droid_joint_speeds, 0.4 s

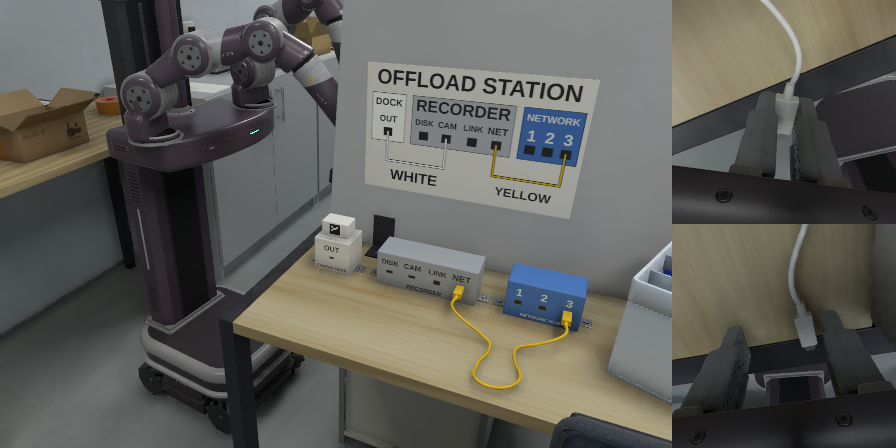R joints -23 54 12 75 2 44 -164, 487 3 23, -9 -1 -100, 10 -99 0, 56. L joints -2 35 12 111 -1 18 155, 444 178 62, 7 0 -100, -47 -88 -4, 16. Torso joints 635. Base. Camera 1089 -1030 588, -47 76 -44, 85 52 0

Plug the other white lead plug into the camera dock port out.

[0.00, 0.06, 0.01, -0.04, 0.00, -0.02, -0.01, 0.83, 0.00, 0.00, 0.00, 0.00, 0.00, 0.00, 0.00, 1.00, 0.000, 0.000, 0.000, 0.000]
